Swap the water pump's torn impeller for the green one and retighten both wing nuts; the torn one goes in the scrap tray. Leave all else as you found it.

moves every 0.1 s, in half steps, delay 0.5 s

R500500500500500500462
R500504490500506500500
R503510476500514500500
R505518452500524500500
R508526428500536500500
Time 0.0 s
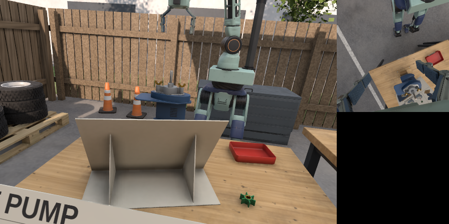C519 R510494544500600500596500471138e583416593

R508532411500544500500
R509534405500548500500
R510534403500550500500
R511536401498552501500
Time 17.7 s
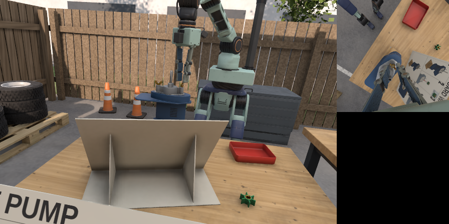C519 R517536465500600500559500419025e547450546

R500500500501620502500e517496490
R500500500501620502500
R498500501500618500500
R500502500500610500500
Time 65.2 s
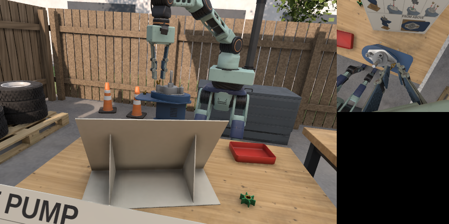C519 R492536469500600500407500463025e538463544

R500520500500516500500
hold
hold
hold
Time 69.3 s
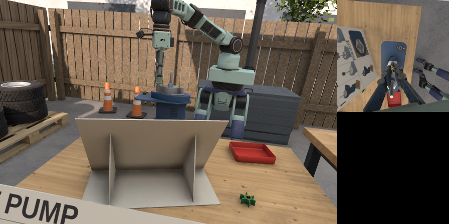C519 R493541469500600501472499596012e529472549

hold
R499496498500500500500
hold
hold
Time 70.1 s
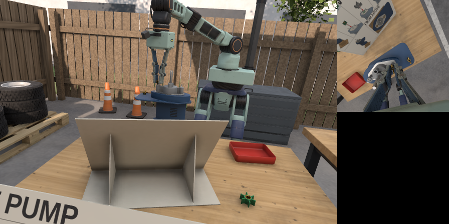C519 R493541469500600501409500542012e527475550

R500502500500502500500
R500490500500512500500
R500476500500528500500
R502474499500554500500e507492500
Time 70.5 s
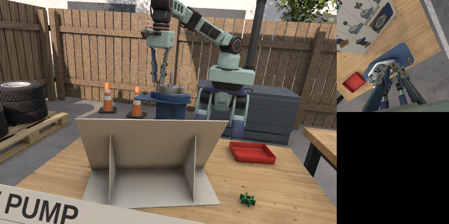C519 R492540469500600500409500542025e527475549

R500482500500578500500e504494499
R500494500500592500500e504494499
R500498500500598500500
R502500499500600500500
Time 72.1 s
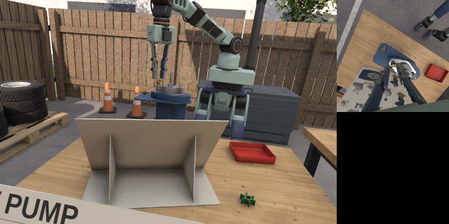C519 R493536469500600500586500552025e531470548

R500528500500540500500
R500524500500520500500e492510503
hold
hold
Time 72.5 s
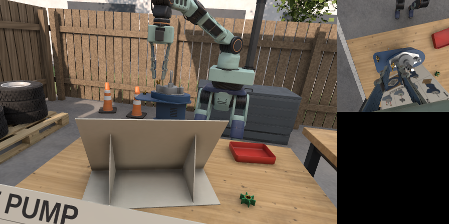C519 R493536469500600500599500483025e532467548

R498498501500500500500
hold
R500500500500500500475
hold
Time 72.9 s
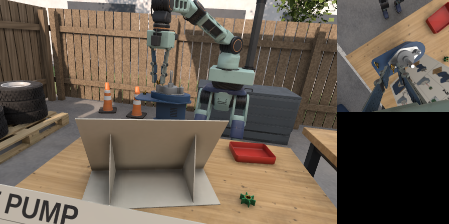C519 R493541469500600500591500458025e531468548

hold
hold
hold
hold
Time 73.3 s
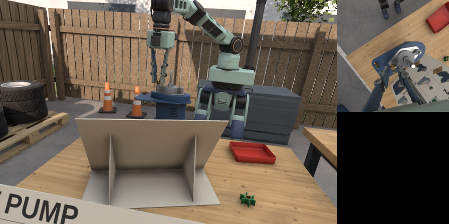C519 R492540469500600500591500458025e531469548

R500500500500498500500
R500498500500466500500
R500498500500424500500
R500498500500400500500
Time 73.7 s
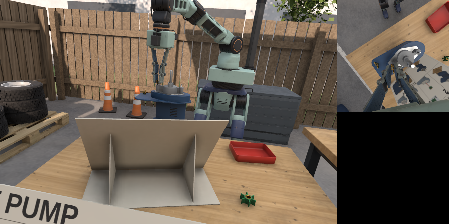C519 R493540469500600500591500458012e531468548

R500496500500396500500
R500496500500398500500e490514503
R500496500500396500500
R500496500499398498500
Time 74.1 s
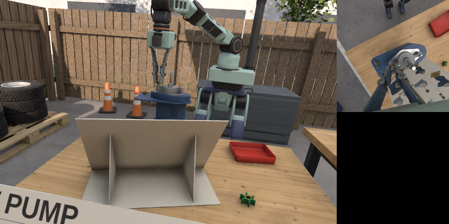C519 R493540469500600500597500474012e531469548

R500494500499398498500
R500494500500396500500
R500494500500396500500
R499492498500398500500e497510502
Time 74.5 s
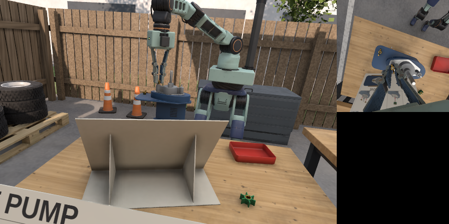C519 R493540469500600500582500558012e529471549

R499492498498400501500e492510503
R500498500500414500500
R500502500500438500500
R500502500500466500500
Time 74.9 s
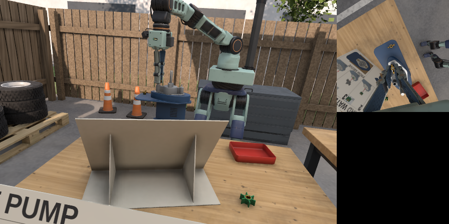C519 R493540469500600500527500596012e529472549

hold
hold
R500490500
R500478500
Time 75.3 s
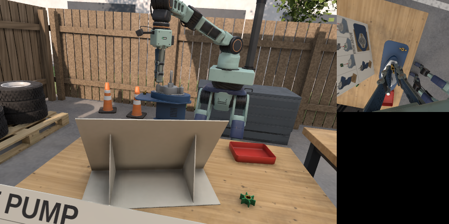C519 R493539469500600500458500591012e528474549

R500472500
R500478500
R500488500
R500496500
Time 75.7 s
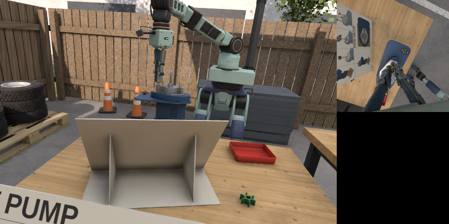C519 R492539469500600500453500588012e528474549

hold
hold
hold
R498500504 B501500500
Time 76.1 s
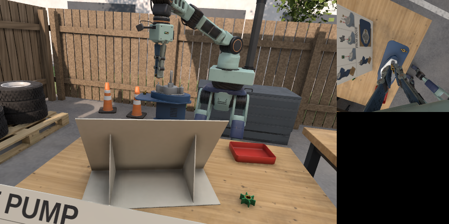C519 R493534469500600500453500588012e529473549

R497500507 B502501501
R497498510 B504501502
R499498513 B505501502
R497500517500502500500 B506501502
R495502521 B507502503
R493500522 B509502504
R495500523 B510502504
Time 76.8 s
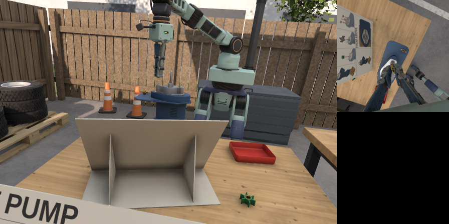C519 R492534469500600500453500588012e529472549

R494500526500502500500 B511502504
R493498532e484492533 B511503504
R491498533502502499500 B512503505
R491500536500502497500 B513503505
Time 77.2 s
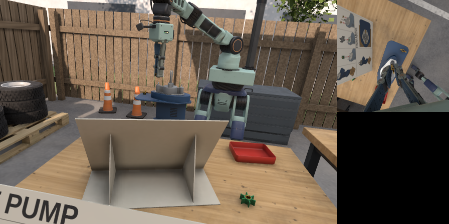C519 R492534470500600500453500588012e526469550

R491500536499502498500 B514503505
R491500539500504500500 B515504506
R491500539 B515504506
R490500541 B515504506
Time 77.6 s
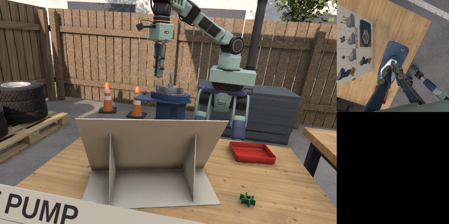C519 R492534469499600500453500588012e525468551

R488500542500502500500 B516503506
R490498544500504500500 B517503507
R490500541e490494541 B517504507
R488500542502502499500 B516504506
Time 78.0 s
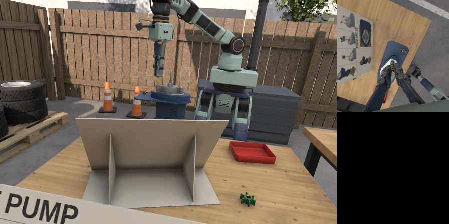C519 R492534469500600500453500588012e522464552

R490500544 B516504506
R490500544500504500500 B516504506
R490500541 B516504507
R490500541502502499500 B516504507
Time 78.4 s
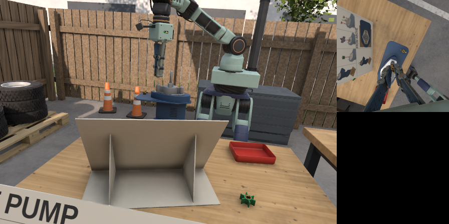C519 R492534469500600500453500588012e521462552

R490500541500502497500 B516504506
R491500539 B515503506
R491498539500502500500 B515503506
R489500537500504500500 B514503505
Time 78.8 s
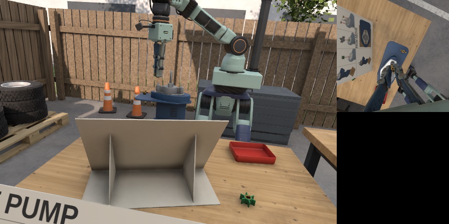C519 R492534469500600500453500588012e521459552

R491500533 B513503505
R491500533500502500500e499498530 B512503505
R495500531e500498527 B512503505
R495500528e502496523 B511503504
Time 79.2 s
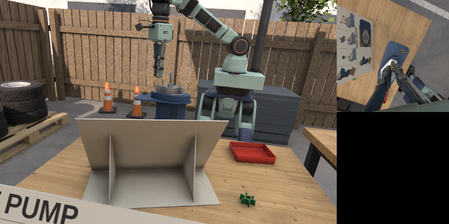C519 R492534469501600500453500588012e521457551

R495498523502502499500e502496520 B510502503
R493498522 B508502503
R494502519500502500500 B507502503
R495500518 B506502503
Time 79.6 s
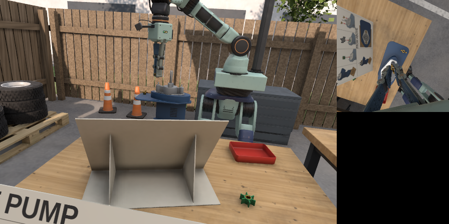C519 R492534469500600500453500588012e522456551

R498500514 B505501502
R497500510 B504500501
R497500507 B503500501
hold
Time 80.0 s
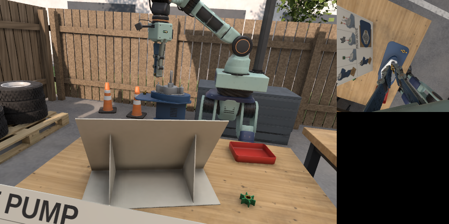C519 R492534469501600500453500588012e522455550

hold
hold
hold
R497500500500502500500
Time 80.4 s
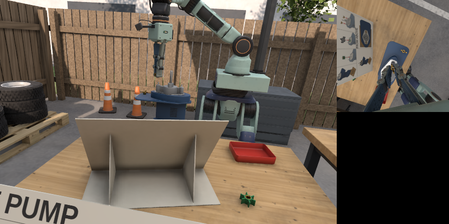C519 R492534469500600500453500588012e523455550

R485500496500510500500
R468504493500522500500
R450518489500540500500
R441536486500554500500
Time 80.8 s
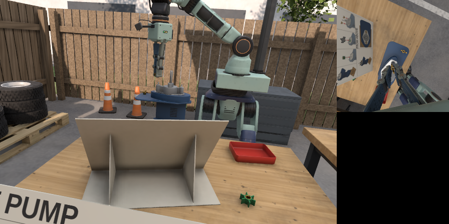C519 R492534469500600500453500588012e523455550

R449558487500560503500
R461574491500560503500e482534478
R477570495500548503500
R488558496498532501500
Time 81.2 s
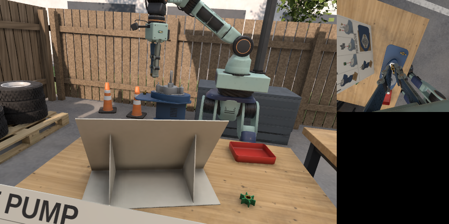C519 R485535468501600500469500595012e522457546

R497540500498516501500
R500526500
R500512500
R500504500500500500513
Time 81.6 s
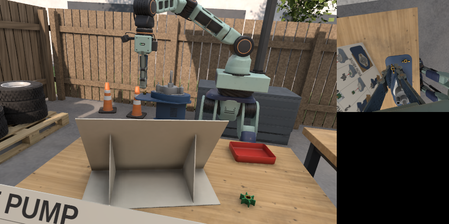C519 R477548466501600500506500600012e519462542

hold
hold
hold
hold
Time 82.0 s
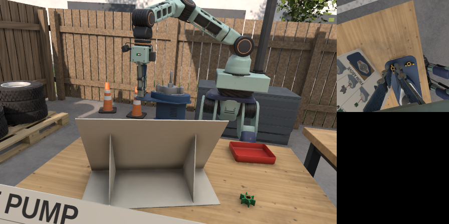C519 R476555465500600499517501599012e517465540

hold
R500482500
R504464502503498500540
R519450506503498500540
